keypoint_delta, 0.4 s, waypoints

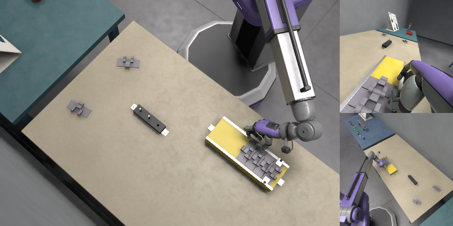R 315 1366 358, -29 91 -30, -73 -1 68, 10, tips 17 27 104, 17 69 105, 7 35 84, -9 31 77, -18 32 68. Base. Camera 1426, 1 95 33, 100 -1 0

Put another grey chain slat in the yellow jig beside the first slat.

R430482506577520557557522542t500500500i500500500m500501502r500500500l500500503 B500500500
